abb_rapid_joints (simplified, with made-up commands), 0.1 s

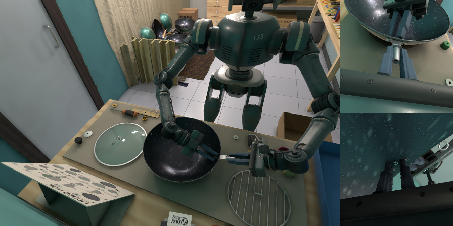R joints 60 25 -70 60 -45 52 -53, 583 -6 88, 8 94 -34, -83 26 50, 15. L joints 62 29 -64 59 -53 66 -82, 580 66 104, 1 -91 -42, -100 -1 0, 14. Torso joints 349. Base. Camera 1004 55 748, -63 -35 -69, -40 91 -10
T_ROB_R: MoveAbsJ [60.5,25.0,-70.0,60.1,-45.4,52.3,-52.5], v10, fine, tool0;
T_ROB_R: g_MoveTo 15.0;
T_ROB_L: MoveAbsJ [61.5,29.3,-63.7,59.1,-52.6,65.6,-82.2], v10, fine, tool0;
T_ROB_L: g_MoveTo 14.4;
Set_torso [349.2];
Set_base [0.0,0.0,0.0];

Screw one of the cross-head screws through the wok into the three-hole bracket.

T_ROB_R: MoveAbsJ [58.8,21.7,-64.4,54.6,-47.7,60.1,-79.9], v300, fine, tool0;
T_ROB_L: MoveAbsJ [61.4,29.1,-63.7,59.0,-52.4,65.8,-82.3], v20, fine, tool0;
T_ROB_L: g_MoveTo 0.0;
Set_base [0.0,-0.1,0.0];
